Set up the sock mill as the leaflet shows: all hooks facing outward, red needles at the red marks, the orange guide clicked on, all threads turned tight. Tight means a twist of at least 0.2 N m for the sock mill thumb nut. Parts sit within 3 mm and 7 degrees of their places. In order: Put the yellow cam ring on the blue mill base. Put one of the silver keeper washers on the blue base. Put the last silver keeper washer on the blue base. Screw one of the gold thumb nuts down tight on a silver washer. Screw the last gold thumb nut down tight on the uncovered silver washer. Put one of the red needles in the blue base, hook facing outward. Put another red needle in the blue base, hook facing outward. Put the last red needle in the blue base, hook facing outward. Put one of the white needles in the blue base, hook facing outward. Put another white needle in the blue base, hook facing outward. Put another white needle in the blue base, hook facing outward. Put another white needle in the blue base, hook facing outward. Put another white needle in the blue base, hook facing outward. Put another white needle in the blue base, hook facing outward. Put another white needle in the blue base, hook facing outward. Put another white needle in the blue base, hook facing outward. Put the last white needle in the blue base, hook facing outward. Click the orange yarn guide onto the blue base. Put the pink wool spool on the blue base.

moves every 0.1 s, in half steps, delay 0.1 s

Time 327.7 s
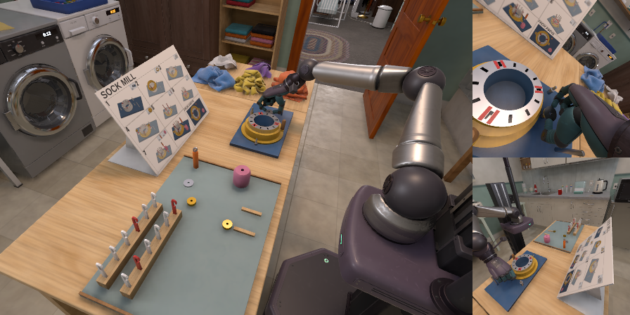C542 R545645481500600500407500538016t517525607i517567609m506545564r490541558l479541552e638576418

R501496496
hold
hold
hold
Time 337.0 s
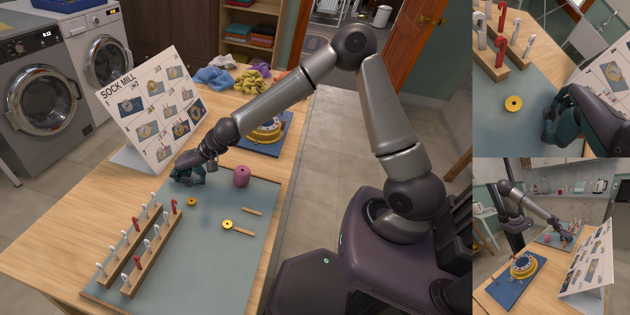C542 R472654386500600500400500508016t517524607i518565608m506544568r490540560l479540555e569548397

R503466502
R504446501m500501497r500501498l500501498
R507420505
R515388513e567482519
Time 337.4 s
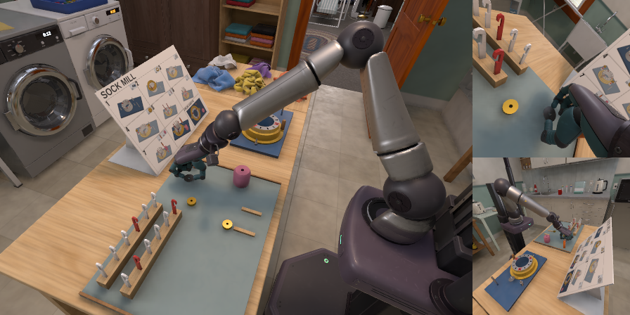C542 R473646387500600500400500508016t517524607i518565608m506544565r490541558l478541552e574546398

R527366524500498500500r499502499e585480521
R545366540e597482521
R560382553e601486518
R580408571498498499500e609496521
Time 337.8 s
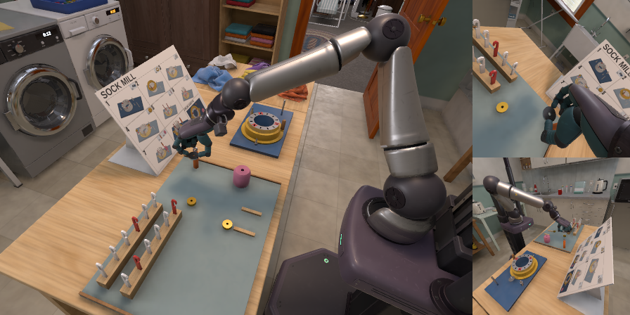C542 R479624393499600500400499508016t517524607i518565608m506545564r490542557l478541552e590542401

R594434586e616508526
R611466600498498499500e622522530
R621494610500498500500e626536532
R626524613500496500500
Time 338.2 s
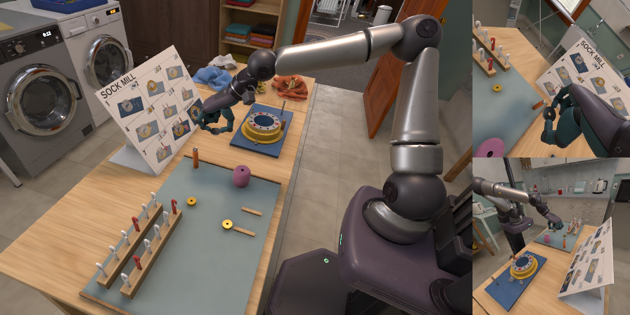C542 R494616406500600500400500507016t517524607i518565608m506545564r490543557l478541552e605543404

R625546612
R618566607
R611582600e592574529
R596596587e575578529
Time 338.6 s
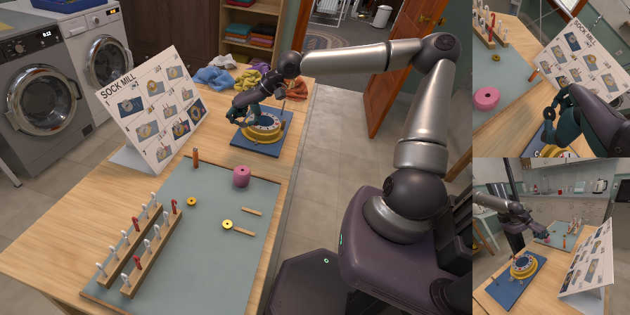C542 R518626427499600500400499505016t517524607i518565608m506545564r490543557l478541552e630555410

R579604569501498498500
R550594544
R527574521
R510544507
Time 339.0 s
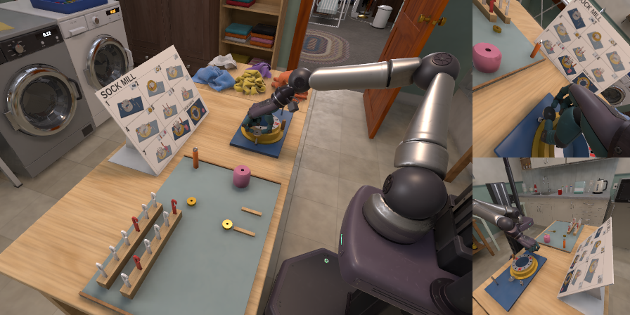C542 R529643437500600500400500504016t517524607i518565608m506545564r490543557l478541552e637566414

hold
hold
hold
hold
hold
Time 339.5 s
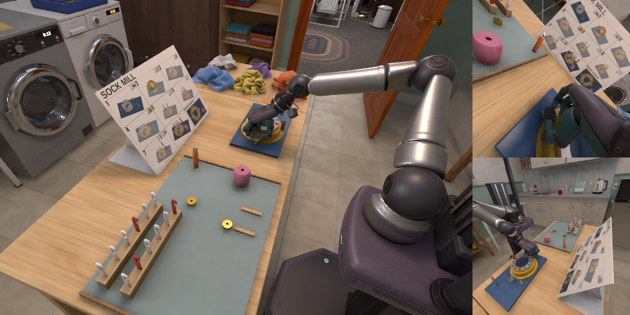C542 R529645437500600500400500504016t517524607i518565608m506545564r490543557l478541552e637567415

hold
R501498496
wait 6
R498498499497500501500
R496500499
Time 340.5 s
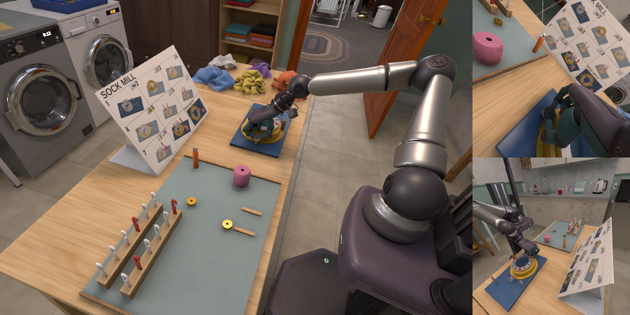C542 R529645437500600500400500504016t517524607i518565608m506545564r490543557l478541552e637567415

R496500499494500501500
R498502499
R500504500
R501506498
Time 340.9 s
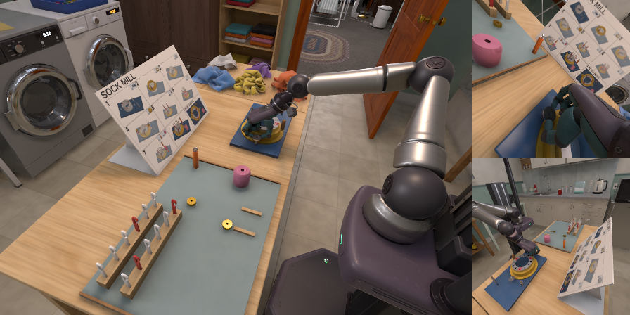C542 R528646437500600498400500504016t517524607i518565608m506545564r490543557l478541552e637568415

R499508497
R499510497t498502498
R499510497
R501512498
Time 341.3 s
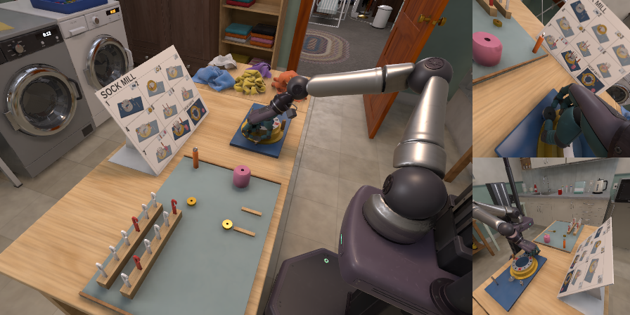C542 R528647437500600497400500504016t517524607i518565608m506545564r490543557l478541552e636569416

R501512498507500500500
R501514496520502499500
R499512494533502498500e474436475
R500514493540500498500e455412462
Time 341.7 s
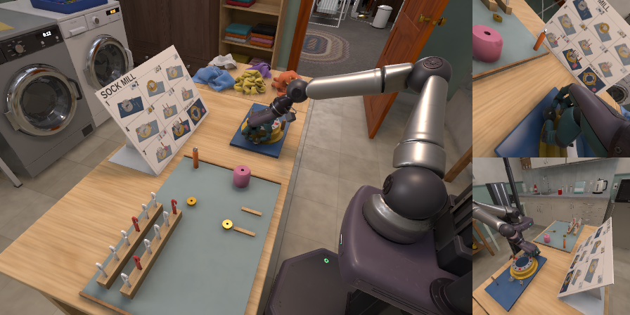C542 R528650437500600504400500505016t516524607i518565608m506545564r490543557l478541552e634564414

R502510494534498499500e451416462
Ri501495498
R502500497509500501500t500501498i501496498m500500501r500500501l500500501
Rm500500502r500499502
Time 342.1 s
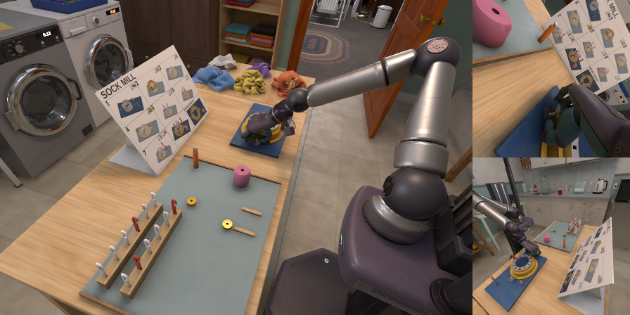C542 R528651437501598521400500504016t516524607i518565608m506545564r490543557l478541552e628553409

Rt500501499l501499501
hold
Ri500496499
Rt500501500i500499500l500501500
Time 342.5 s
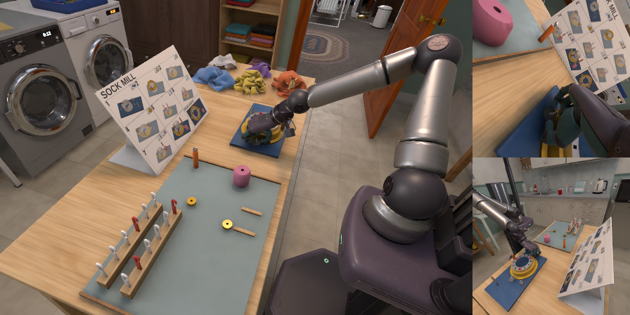C542 R528652437500598522400499505017t516523607i518565608m506545566r490541559l479540553e628553409

R501498498t500499499i500501500
R501496498t500496500i500503500
R500492500t499494500i500505499
R500478500t499494501i499511500m500499503r500500502l500500502
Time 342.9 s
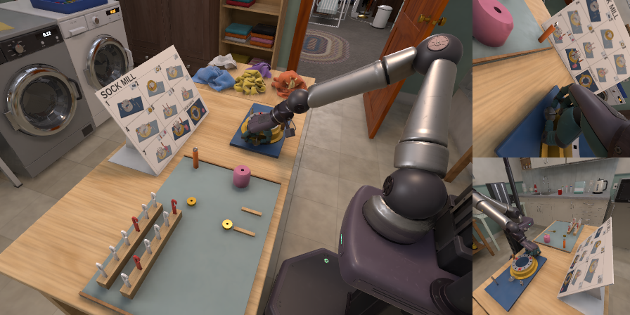C542 R528651437501598522400500505020t516521606i518567608m506545566r490541559l478541553e628553409

R501462498t500498500m500499505
R499446494498502499500i499506500m500500506l501498503
R494436491496504499500m500500505r500500502l501498503
R487426484487516501500r500500502l500499502
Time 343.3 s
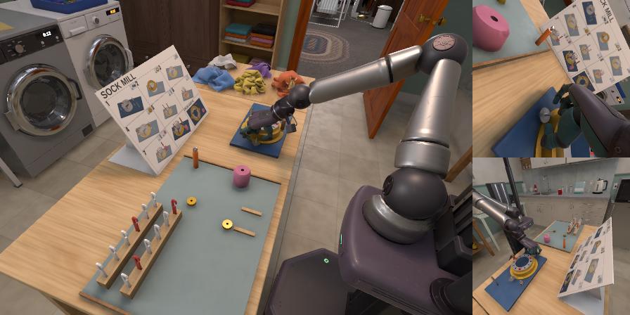C542 R528645437501598521400500505028t515518607i517576608m506544572r490541561l478540556e630551407

R479416474479528503500r500500502l500500502e497464469
R473412465473538504500r500500502l500500502e487456462
R473414462471540504500r500500502e487456459
R476432464477532506500
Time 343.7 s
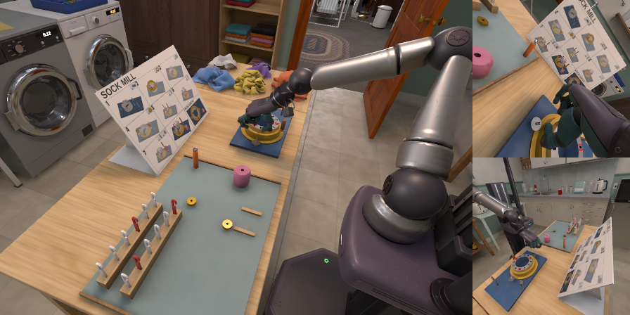C542 R524631432502600509402500522027t516518607i517576608m506544574r490541564l478540559e629544401

R480452469485520504500r500499501
R487474479r500499501
hold
hold
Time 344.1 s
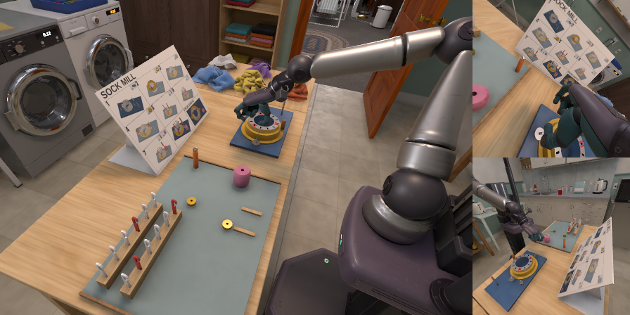C542 R521623427500600500406500533027t516518607i517576608m506544574r490540565l478539559e627540397

Rr500500501l501500500
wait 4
R503500499
hold
hold
hold
Rt501499501i499501501m500500501
Rt502496507i500506509m499501509
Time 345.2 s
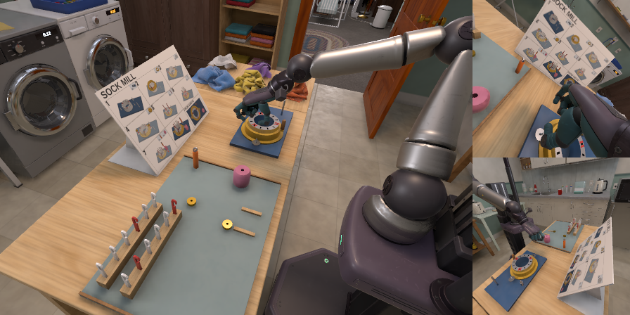C542 R521623427500600500406500533028t516518607i516577608m506544574r490540566l479540559e627540397

Rt504486515i502517516m498512533
Rt499477516i505525515m499533547
Rt496476510i505522507m500554540
Rt497483502i506511500m502550520
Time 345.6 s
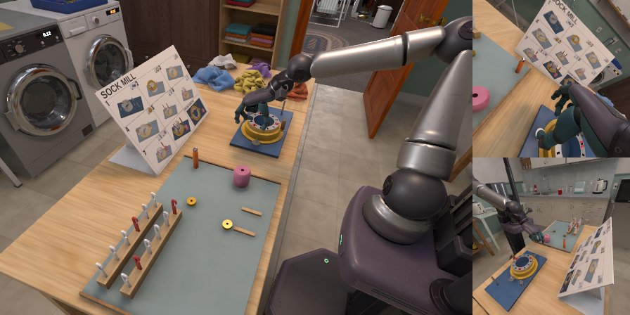C542 R521623427500600500406500533077t516496624i520603625m505573621r490540566l479540559e627540397

Rm502533504
Rm501515499
hold
R494500491t500511501i500485501m500489500
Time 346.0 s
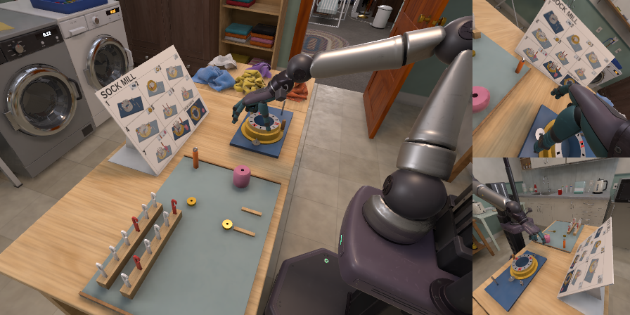C542 R521623427500600500406500533096t516488623i524606624m507606625r490540566l479540559e627540397

R482500473i500484501
R466502450500502500500t499514501i500486501m500488500
R453504431t499512500i500488500m500488500
R446508420500504500500t500512500i500487500m500488500
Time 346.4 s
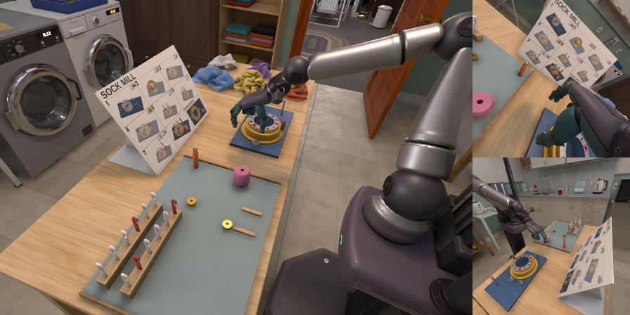C542 R516624420500600500406500534072t515503625i524588626m506591625r490540566l479540559e622536394

R444510416500506500500t500512500i500489500m500488500
R442510414500508500500t500510500i500495500m500490500e420460450
R442510414500508500500t500503500i500497500m500495500e420464450
R442512414499508502500t500502500m500496500e420470450
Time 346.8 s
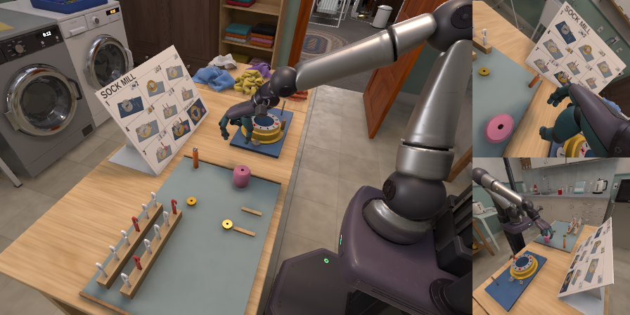C542 R507625408500600500407500537048t515515625i524577625m506579625r490540566l479540559e611531388

R442514414500508500500t500499500m500499500e421476449
R442514414502508501500t500505499i500497499m500497499r500500498l500500499e422484451
R443516417502508501500t500501500i500499500m500499500r500500499l500499500
R443518417502508501500t500506500i500498500m500497500r500500499l500500499
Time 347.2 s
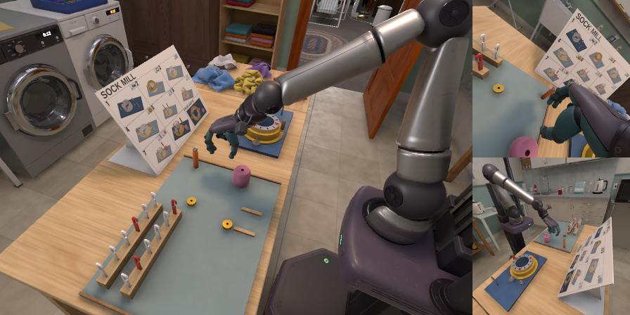C542 R496628393500600500409500542044t515517624i524575625m506576625r490540565l479540559e597527380

R444522418499508502500t500500501i500502500m500501500r500500501l500500501
R445526417499508502500m500501500
R446532420500508500500t500498500i500502500e424518484
R448540423500508500500e419524491
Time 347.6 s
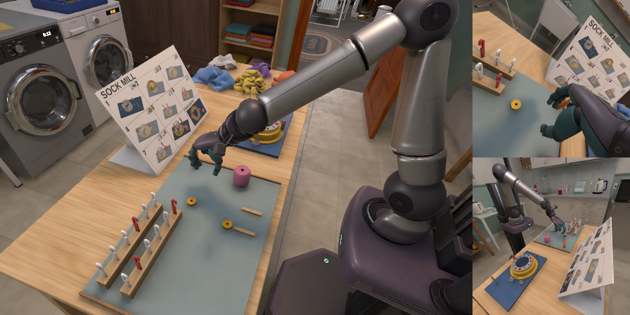C542 R485633378500600500411500546044t515518625i524576625m506576625r490540566l478539560e581527374

R453552431500506500500e417532494
R462560445e424532494
R477562463502502501500e437532496
R491550482e457524500
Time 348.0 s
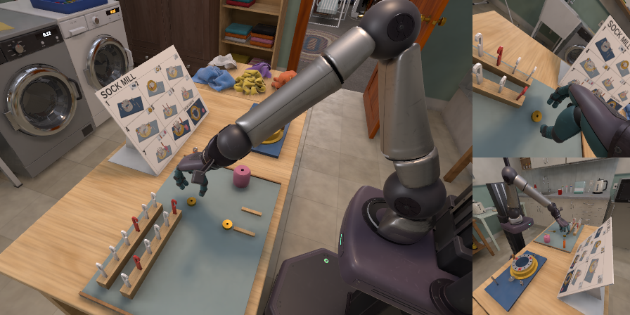C542 R477643367501600500413501549044t515517625i524577625m506576625r490540566l478539560e567533373

R499528494e476514500
hold
hold
hold
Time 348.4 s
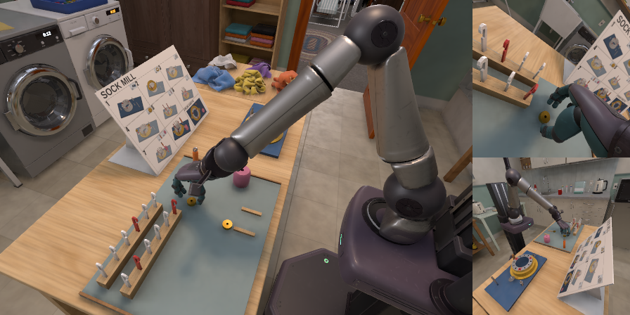C542 R477647367500600500413500549044t515517625i524577625m506576625r490540566l478539560e564534373

hold
hold
R502498501
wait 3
R502498501
hold
hold
R503516502t500506500i500496500m500495500
R504528501
R504528501t500506500i500496500m500495500
R503514499t500505500i500496500m500495500
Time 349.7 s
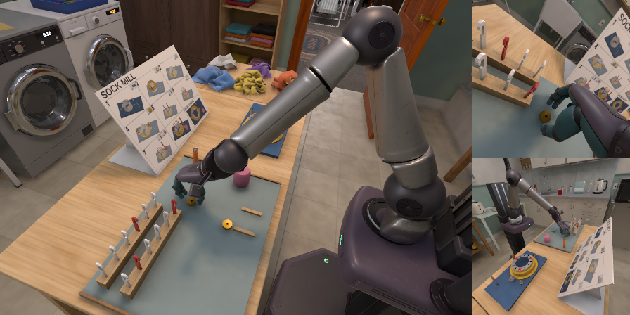C542 R477650367500600500413500549036t515522625i524573625m506572625r490540566l478539560e562536374

Rt500505500i500496500m500495500
Rt500505500i500496500m500495500
Rt500505500i500496500m500495500
Rt500505500i500496500m500495500
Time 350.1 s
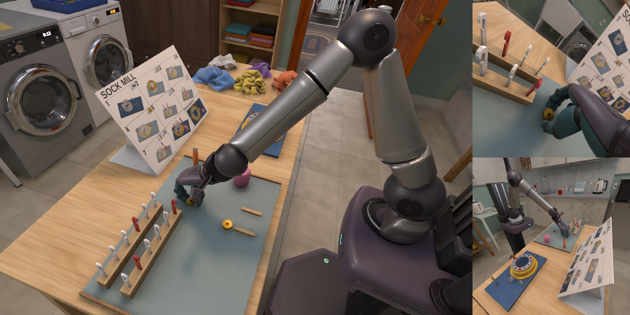C542 R477651367500600500413500549026t515527625i524569625m506566625r490540566l478539560e562536374

Rt500500499i500496500m500498500
Ri500496500m500500499
Rt500503499i500501500m500498499
R502496501t500509499i500500499m500497499r500500499l501500499
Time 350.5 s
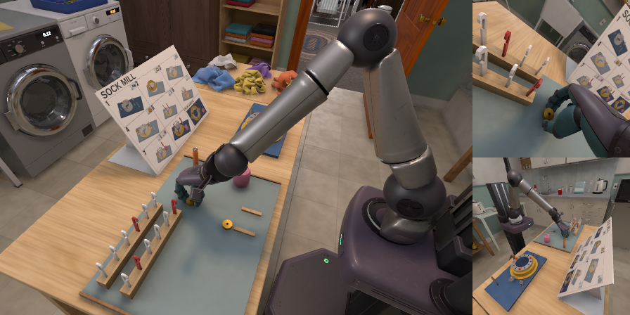C542 R477651367500600500413500549023t515527624i524565625m506565625r490540566l478539560e562536374

R503478502t501512498i500499499m500495499r500500497l501500497
R505456506i499496499
R519438530t500508498m500494498r500500497
R537430559r500500497l501500498
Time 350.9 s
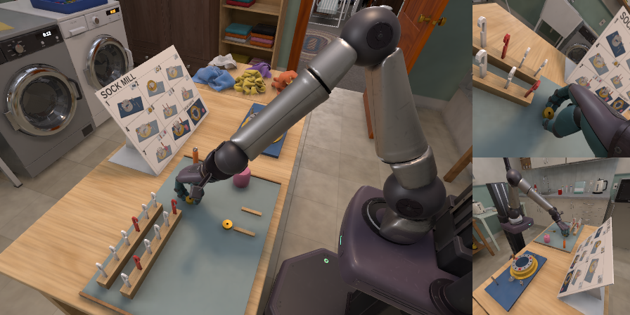C542 R477647368500600500413500549021t515530624i524566625m507565626r490540563l479539557e566533373

R555432593498498499500t500508498l501500498
R569438619498496499500t500509498r500500497l500500498e603470527
R576448634499494502500t500510498i500496499m499494498r500500497l500500498e607480539
R581458640499492502500l500500498e607492549
